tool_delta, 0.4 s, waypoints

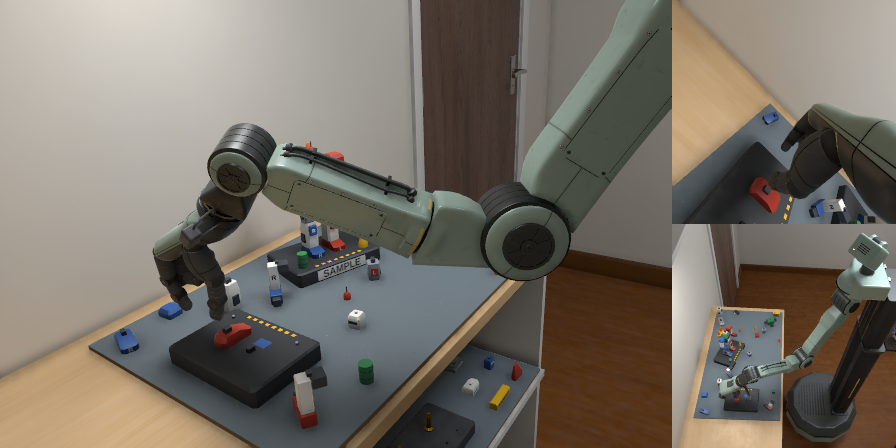R -234 381 703, 2 100 9, -85 -3 52, 24, tips 19 25 149, 20 85 150, 8 51 82, -14 50 74. Base. Camera 476, -3 36 93, 100 8 0

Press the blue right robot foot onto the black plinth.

R514555506490484447507t501497500i500505500m500501505r501499506 B500500500
